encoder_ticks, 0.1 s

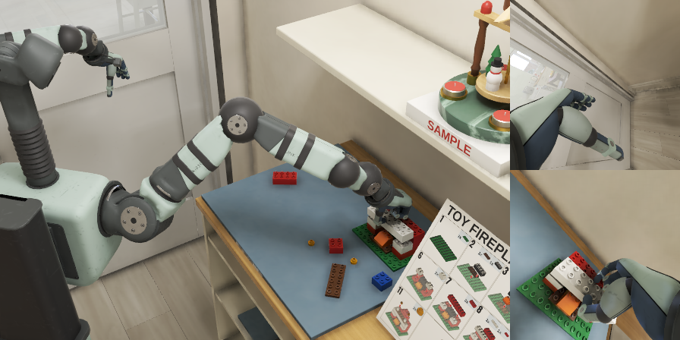R joints 154 36 -80 84 -40 -15 -3, 295 -712 87, 3 3 -100, 69 -72 1, 17, tips 14 18 91, 15 57 92, 5 38 53, -8 36 48. L joints 155 10 53 93 57 -26 -8, 516 59 234, 0 0 -100, -100 0 0, 81, tips 13 10 103, 18 -89 104, 3 -89 105, -11 -90 102. Torso joints 647. Base. Camera -806 -761 1063, 75 25 -61, 28 -96 -5
3805,2456,1139,3002,1591,1875,2012,17,14,18,91,15,57,92,5,38,53,-8,36,48,3812,2161,2648,3109,2692,1755,1955,81,13,10,103,18,-89,104,3,-89,105,-11,-90,102,647,0,0,2048

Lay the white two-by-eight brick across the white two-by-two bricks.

3835,2485,1136,2976,1574,1856,2024,1,14,24,89,16,48,88,5,38,53,-8,35,48,3811,2161,2648,3109,2692,1755,1955,81,13,10,103,18,-89,104,3,-89,105,-11,-90,102,647,0,0,2048
